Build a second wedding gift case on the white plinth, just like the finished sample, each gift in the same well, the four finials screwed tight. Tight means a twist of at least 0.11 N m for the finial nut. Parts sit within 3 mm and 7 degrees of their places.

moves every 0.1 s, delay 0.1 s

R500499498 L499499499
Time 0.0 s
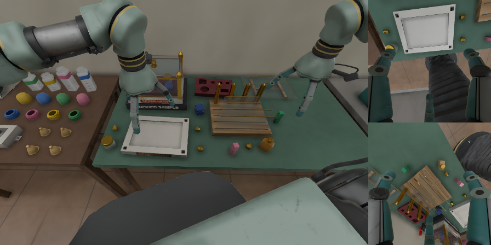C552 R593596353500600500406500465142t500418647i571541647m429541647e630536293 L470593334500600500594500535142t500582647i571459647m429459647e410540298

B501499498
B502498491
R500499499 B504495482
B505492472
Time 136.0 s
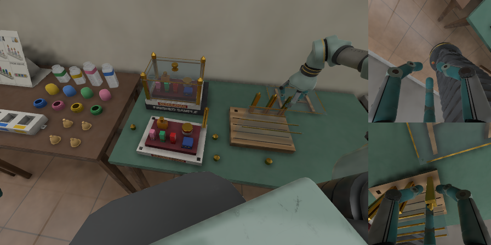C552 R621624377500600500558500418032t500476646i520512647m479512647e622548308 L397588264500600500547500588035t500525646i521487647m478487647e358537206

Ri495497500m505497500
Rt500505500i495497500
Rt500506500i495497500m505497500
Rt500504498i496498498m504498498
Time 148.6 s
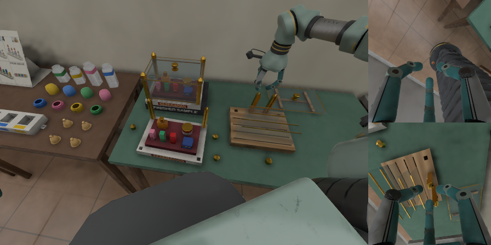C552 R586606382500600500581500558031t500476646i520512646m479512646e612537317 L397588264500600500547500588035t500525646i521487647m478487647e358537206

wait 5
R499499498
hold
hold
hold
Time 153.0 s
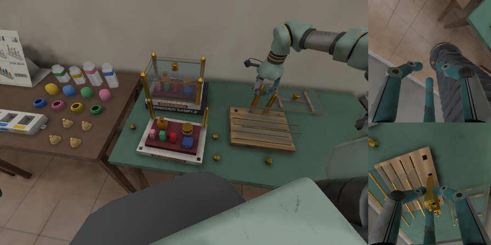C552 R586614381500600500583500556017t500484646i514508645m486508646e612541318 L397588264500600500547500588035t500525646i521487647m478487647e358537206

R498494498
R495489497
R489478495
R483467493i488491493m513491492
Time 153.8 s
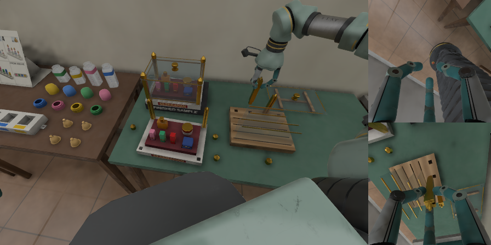C552 R578600379500600500583500556017t500484646i514507645m486508646e612536317 L397588264500600500547500588035t500525646i521487647m478487647e358537206

R459469482
R448476478
R436480473499501500500
R426480470e472483517
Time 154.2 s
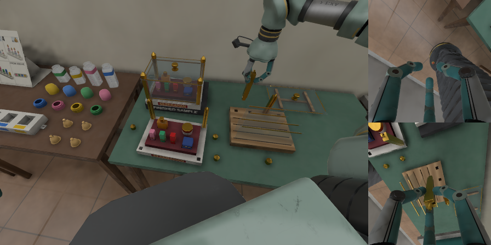C552 R565590373500600500583500555017t500484646i514507645m486508646e610530318 L397588264500600500547500588035t500525646i521487647m478487647e358537206

R421480467e465482520
R419481466500501501500e459482522
R423484467
R426488469499502501500
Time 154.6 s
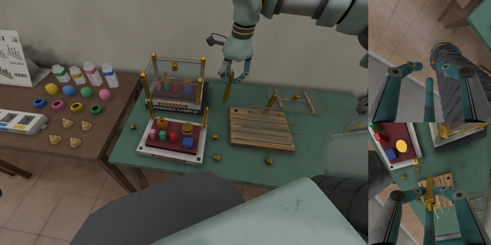C552 R540584364500600500584500554017t500483646i514507645m486508645e600525324 L397588264500600500547500588035t500525646i521487647m478487647e358537206

R426497469
R424506468m512490492
R421514466500501501500
R419518466500501501500
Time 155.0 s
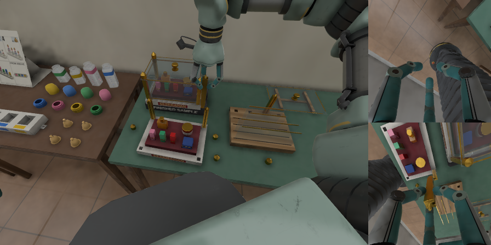C552 R517584355500600499585500553017t500483646i514508645m486508645e585522331 L397588264500600500547500588035t500525646i521487647m478487647e358537206

R419521466
R419522466499501501500
R419522466
R421521467500502501500
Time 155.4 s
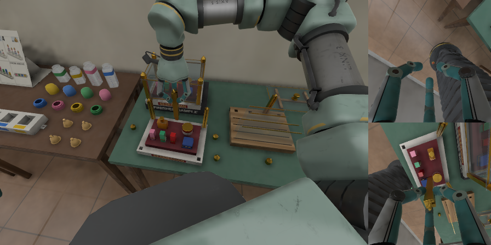C552 R491590345500600499585501552017t500483646i514508645m486507645e564525338 L397588264500600500547500588035t500525646i521487647m478487647e358537206

R428519469
R437518473500501501500
R450521478
R460527482
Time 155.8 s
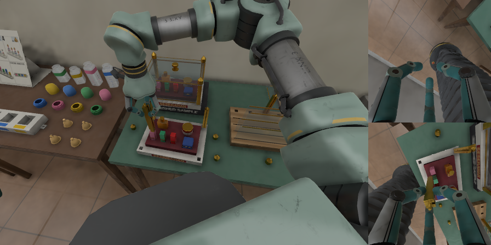C552 R463597341500600499586501552017t500483646i514508645m486507645e535529345 L392588268500600500546500589035t500525646i521487647m478487647e354537210

R468535486
R474540489500501501500
R482539491t500512494i488491493m511491493
R489535494
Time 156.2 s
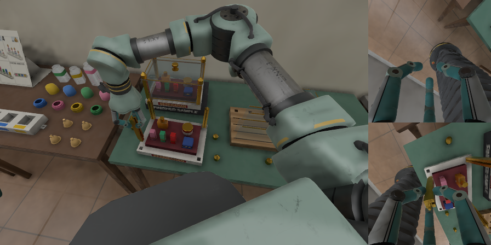C552 R458608332499600498586501550017t500483646i514508645m486507645e529536338 L397588264500600500547500588035t500525646i521487647m478487647e359537206

R495528496
R498521498
R500513499
hold
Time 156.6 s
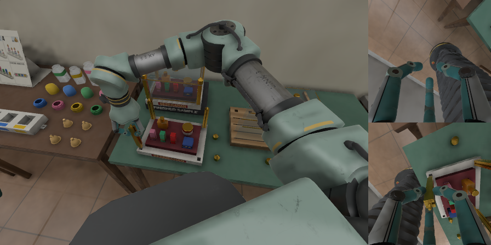C552 R450617336499600498586502551017t500483646i514508645m486507645e519543343 L392588268500600500546500589035t500525646i521487647m478487647e354537210

hold
hold
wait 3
R502499499t500513493i489490493m511492493
R503499500
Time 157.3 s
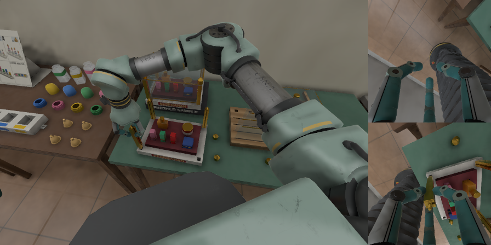C552 R456618331499600499586502550017t500483646i514508645m486507645e525544338 L397588264500600500547500588035t500525646i521487647m478487647e359537206

hold
R502499500
hold
hold
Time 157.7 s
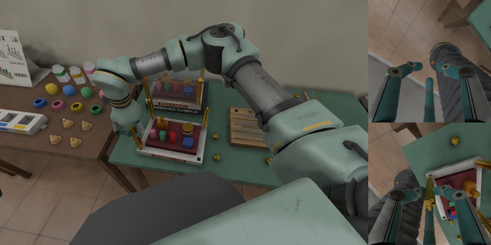C552 R456618331499600499586502550017t500483646i514507645m486507645e525544338 L397588264500600500547500588035t500525646i521487647m478487647e359537206

R501501499501499501500
R501503499502498502500
R501504499
R501505499
R501504499
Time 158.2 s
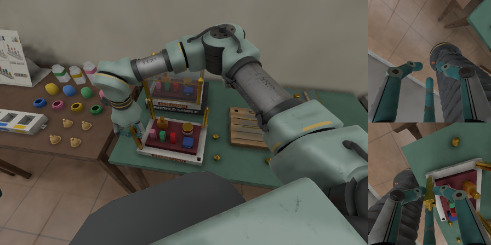C552 R456619331498600500586502551017t500483646i514507645m486507645e526545338 L397588264500600500547500588035t500525646i521487647m478487647e359537206

R501504499500499500500
hold
hold
R502500499
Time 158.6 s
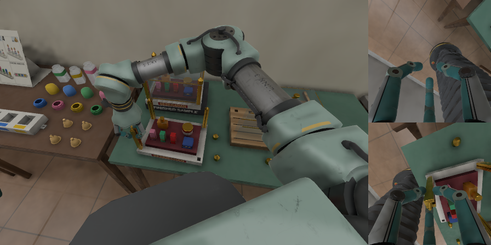C552 R456620331498600500585502552017t500483646i514507645m486507645e526546338 L397588264500600500547500588035t500525646i521487647m478487647e359537206

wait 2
R501499500
R501500500
R501503500
R501507499
R501509499
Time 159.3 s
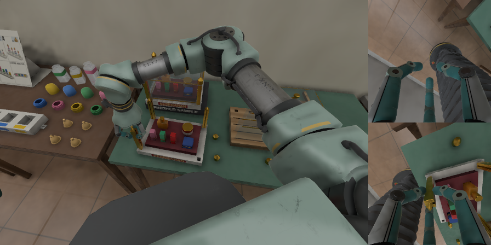C552 R456621331498600500585502552017t500483646i514507645m486507645e526546338 L397588264500600500547500588035t500525646i521487647m478487647e359537206

R501509499
R501506499
Rt500510495i492492495m508494495
Rt500503499i497497499m503498499
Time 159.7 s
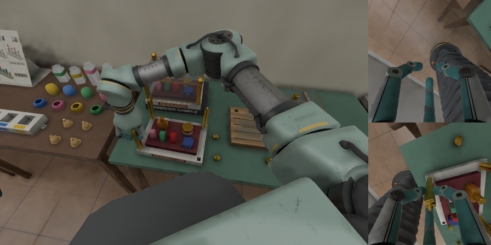C552 R456624331498600500585502552017t500483646i514507645m486507645e525548338 L397588264500600500547500588035t500525646i521487647m478487647e359537206

Rt500499500i501500500m499500500
Rt500498500i502501500m498501500
Rt500497500i503502500m497502500
Rt500497500i503502500m497502500
Rm498501500
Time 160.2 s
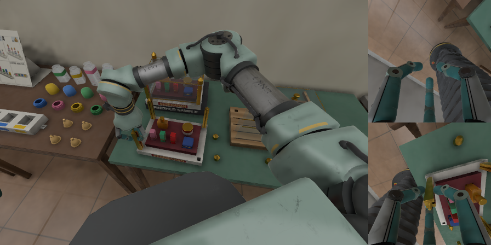C552 R456624331498600500585502552023t500480646i517509646m483509645e525548338 L397588264500600500547500588035t500525646i521487647m478487647e359537206

Ri502502500m498501500
Rt500498500i502502500m498501500
Rm498502501
Ri501501501
Ri501501501
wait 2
R501492500
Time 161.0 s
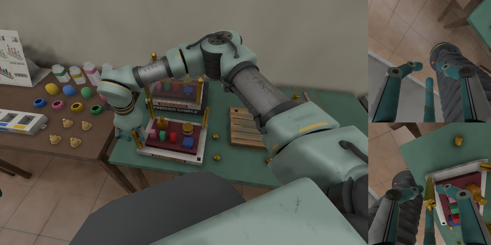C552 R456624331498600500585502552031t500477646i521512647m480511646e525549338 L397588264500600500547500588035t500525646i521487647m478487647e359537206

R501482500
R502466500
R506454500t500495500i504502500m496502500
R517455504
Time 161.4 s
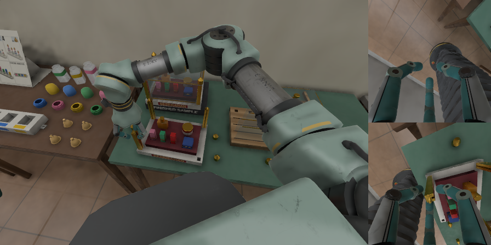C552 R450618336497600500585502553031t500477646i521512647m480512646e520546344 L392588268500600500546500589035t500525646i521487647m478487647e354537210

R532463509i503502500m496502500
R552477516500499499500
R569487522
R582494526
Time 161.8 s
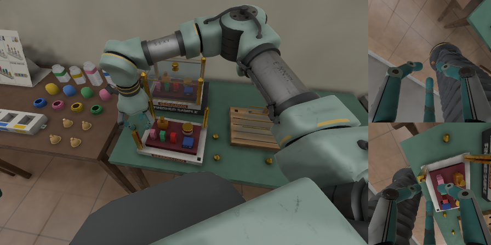C552 R460608339498600500585502553040t500472646i524514647m476514646e528537345 L392588268500600500546500589035t500525646i521487647m478487647e354537210

R587497528500499500500
R590498528500498500500
R590498528
R590499528
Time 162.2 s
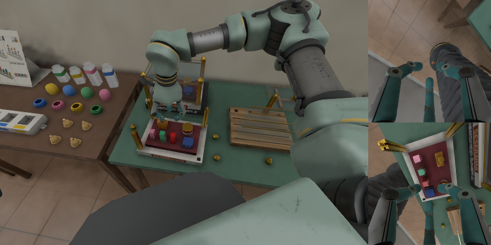C552 R492606343497600500584502554040t500472646i524514647m476514646e559534341 L397588264500600500547500588035t500525646i521487647m478487647e358537206

R590499528500499499500
R590499528
R590499528500499498500
R590499528500499499500
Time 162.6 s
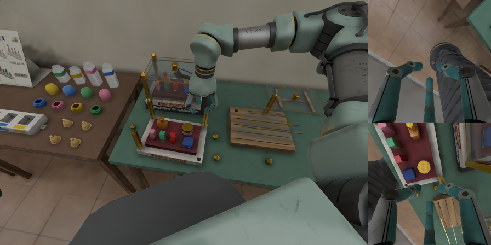C552 R520606352498600500584502555040t500472646i524514647m476514646e585534334 L397588264500600500547500588035t500525646i521487647m478487647e358537206

R590499528500498499500
R589499528
R590499528
R590499528500499499500
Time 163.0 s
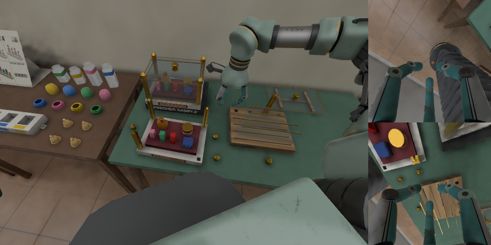C552 R548606361498600500583501556040t500472646i524514647m476514646e604535324 L397588264500600500547500588035t500525646i521487647m478487647e358537206

R590498528
R589498527500499499500
R588498527
R585499526500498498500
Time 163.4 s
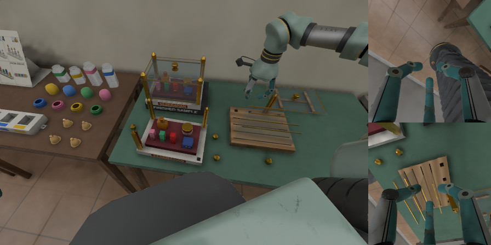C552 R576606370498600500582501557040t500472646i524514647m476514646e616538314 L397588264500600500547500588035t500525646i521487647m478487647e358537206

R578499524
R562499519
R544499513
R525499507
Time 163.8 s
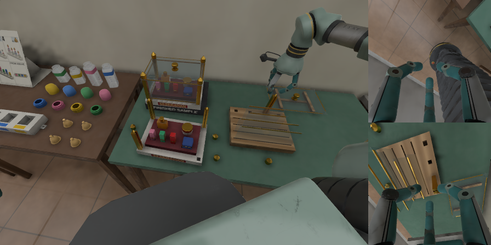C552 R599606377499600499581501558040t500472646i524514647m476514646e619539311 L397588264500600500547500588035t500525646i521487647m478487647e358537206

R512499503
hold
hold
hold
hold
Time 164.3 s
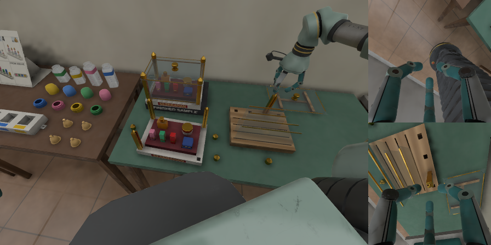C552 R604606379500600500581500558040t500472646i524514647m476514646e619539311 L397588264500600500547500588035t500525646i521487647m478487647e358537206

hold
hold
R499499499
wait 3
R500506498
R499513498
R500524498501499500500
